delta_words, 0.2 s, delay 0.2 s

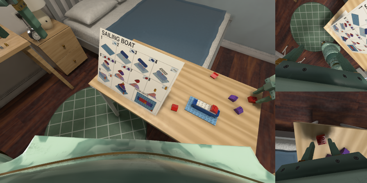R 629 518 239, 0 100 -1, -24 -1 -97, 45. L -336 182 292, 0 100 0, 100 0 -5, 110. Base. Camera 561, -2 88 47, 100 2 0

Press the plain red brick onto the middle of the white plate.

R left 1 down 23 near 1 tipleft 1 L right 0 B500500500
